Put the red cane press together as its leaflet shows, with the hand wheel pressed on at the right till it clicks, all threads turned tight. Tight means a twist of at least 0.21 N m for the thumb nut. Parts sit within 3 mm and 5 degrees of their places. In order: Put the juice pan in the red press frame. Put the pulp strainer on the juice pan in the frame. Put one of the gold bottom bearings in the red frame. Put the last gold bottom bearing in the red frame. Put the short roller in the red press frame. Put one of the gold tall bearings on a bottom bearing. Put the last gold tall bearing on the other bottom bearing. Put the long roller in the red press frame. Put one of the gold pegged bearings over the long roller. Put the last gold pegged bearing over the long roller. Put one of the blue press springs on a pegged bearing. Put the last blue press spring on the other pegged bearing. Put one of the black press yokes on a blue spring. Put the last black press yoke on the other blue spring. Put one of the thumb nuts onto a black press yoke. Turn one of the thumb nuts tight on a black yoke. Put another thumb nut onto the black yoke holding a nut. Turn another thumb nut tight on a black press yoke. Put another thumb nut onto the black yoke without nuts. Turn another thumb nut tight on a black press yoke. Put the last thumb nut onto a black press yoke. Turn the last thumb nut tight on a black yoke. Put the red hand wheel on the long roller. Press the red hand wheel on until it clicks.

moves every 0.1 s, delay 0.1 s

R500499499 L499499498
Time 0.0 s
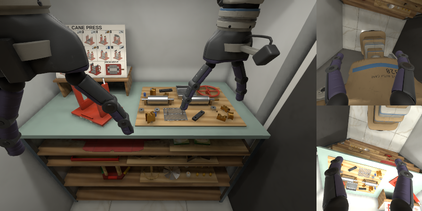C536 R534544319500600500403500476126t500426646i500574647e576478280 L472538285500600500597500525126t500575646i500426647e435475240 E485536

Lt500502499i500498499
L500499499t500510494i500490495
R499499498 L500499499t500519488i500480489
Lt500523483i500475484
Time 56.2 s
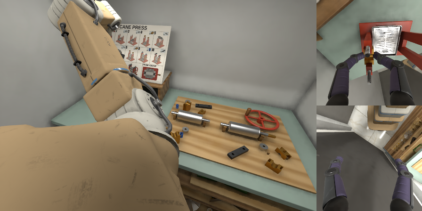C536 R589544188500600500484500599126t500426646i500574647e547478149 L446582404501600501568501427017t500516645i500483646e453505348 E580536

L500527499
L499519499
L499513498
L499507498
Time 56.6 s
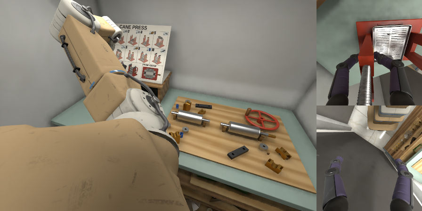C537 R589544188500600500484500599126t500426646i500574647e547478149 L446594404500600500568500427017t500516645i500483646e450511350 E580536

L499503499
L499501499
hold
hold
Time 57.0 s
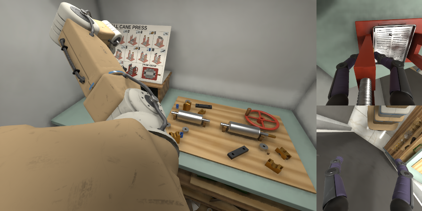C536 R589544188500600500484500599126t500426646i500574647e547478149 L446597404500600501568501427017t500516645i500483646e449513350 E580536

hold
Lt500493498i500512496
Lt500501500i500501500
Lt500502500i500498500
Lt500504500i500496500
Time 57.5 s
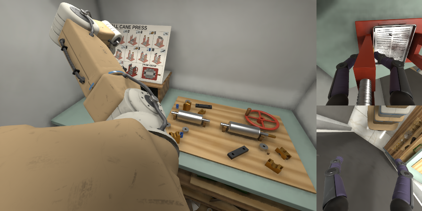C536 R589544188500600500484500599126t500426646i500574647e547478149 L446597404500600501568501427018t500517646i500483646e449513350 E580536

Li500496500
Lt500504500
Lt500503500i500497500
Lt500503500
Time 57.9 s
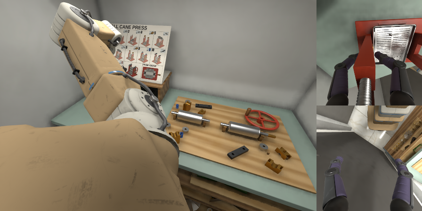C536 R589544188500600500484500599126t500426646i500574647e547478149 L446597404500600501568501427026t500521646i500478646e449513350 E580536

L500493499
L500484499
L499473498
L499463498
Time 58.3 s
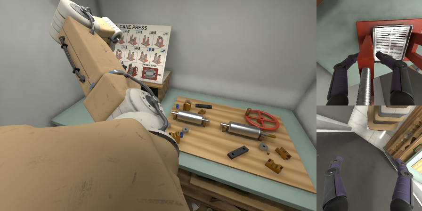C536 R589544188500600500484500599126t500426646i500574647e547478149 L446592404500600501568501427031t500524646i500477646e449511350 E580536

L500459498
L500457499e523478500
L500460499
L500464499
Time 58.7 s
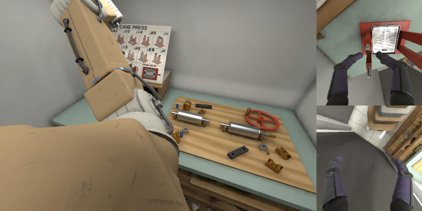C536 R589544188500600500484500599126t500426646i500574647e547478149 L446577404500600501568501427031t500524646i500477646e456502348 E580536

L500470499
L502477498
L502486497
hold
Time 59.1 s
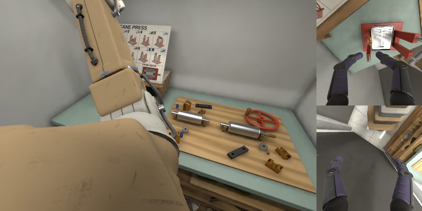C536 R589544188500600500484500599126t500426646i500574647e547478149 L446563404499600501568501427031t500524646i500477646e465497349 E580536

L499498498
hold
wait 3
L499499498
hold
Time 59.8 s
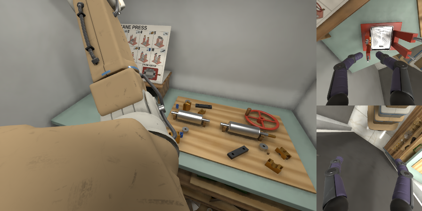C536 R589544188500600500484500599126t500426646i500574647e547478149 L447563404500600501568501427031t500524646i500477646e465496349 E580536

L499499498
hold
hold
B500500499
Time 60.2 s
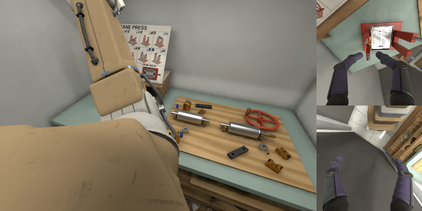C536 R589544188500600500484500599126t500426646i500574647e547478149 L446563403500600500568501427031t500524646i500477646e465496349 E580536

B501498490
B504494473
B506491457
B507489446
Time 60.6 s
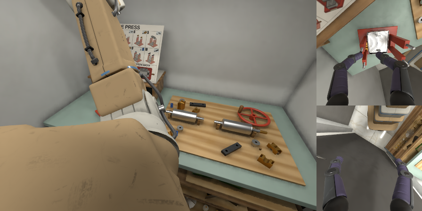C537 R589544188500600500484500599126t500426646i500574647e549478150 L447563403500600500568500427031t500524646i500477646e463496348 E580536

B508487439
B508487441
B507489450
B505493464
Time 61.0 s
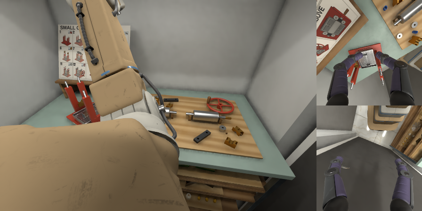C536 R589544188500600500484500599126t500426646i500574647e547478149 L446563403500600500568501427031t500524646i500477646e465496349 E580536

B502497483
hold
hold
hold
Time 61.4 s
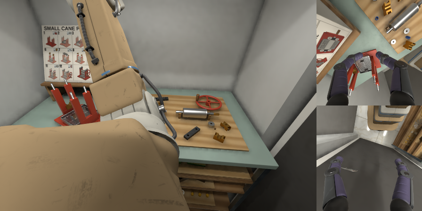C536 R588544188500600500484500599126t500426646i500574647e547478149 L446563404500600500568501427031t500524646i500477646e465497349 E580536

hold
L510492492500507500500t500502500i500497500
L520488487500516500500
L526489484501524500500
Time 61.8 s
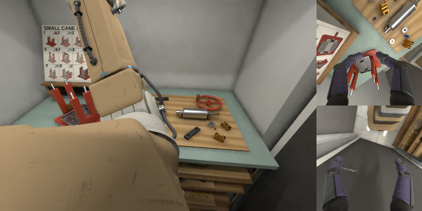C537 R589544188500600500484500599126t500426646i500574647e547478149 L449562402499600500562501422033t500525646i500475646e465495347 E580536

L529494484500530500500
L530497485500532500500
L531499485499533500500e492498492
L530500485499532499500e489504498
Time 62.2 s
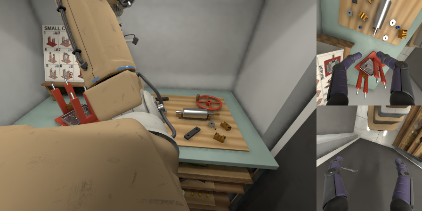C536 R589544188500600500484500599126t500426646i500574647e547478149 L461560396499600501528502404036t500526646i500474646e462488339 E580536

L530501485499533499500e490505499
L529502485500533499500e494503499
L530503485499533499500e498502499
L530504485499532500500e501500501
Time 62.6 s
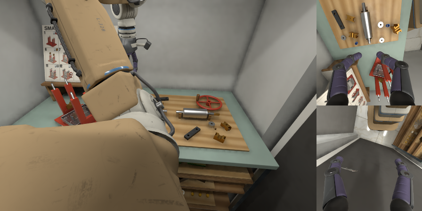C536 R589544188500600500484500599126t500426646i500574647e547478149 L474561390499600502478501402036t500526646i500474646e458490337 E580536

L530505486499532500500
L529506486500532499500
L528506485500532499500
L529507485499532499500
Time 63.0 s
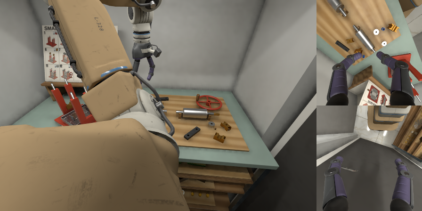C536 R589544188500600500484500599126t500426646i500574647e547478149 L489564384499600501430501428036t500526646i500474646e458490337 E580536

L529508486499533500500
R499499499 L529509486500533500500
L529508486500532499500
L528509486499532499500
